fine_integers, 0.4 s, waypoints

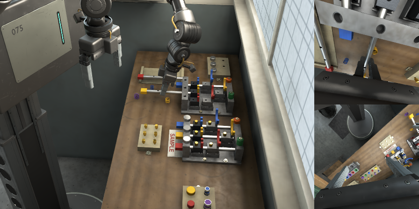R 312 42 406, 0 0 -100, 0 100 0, 110. L 244 465 45, -24 -12 -96, 48 -88 -1, 13. Base. Camera 875 -576 964, -42 65 -63, 84 54 0
31183,4243,40567,-43,31385,43,11000,24368,46504,4529,29609,7520,-4090,1334,0,0,0

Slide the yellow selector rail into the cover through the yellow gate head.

31167,4239,40566,-43,31386,44,11000,28725,48729,4593,29629,7541,-4058,0,-2,1,2
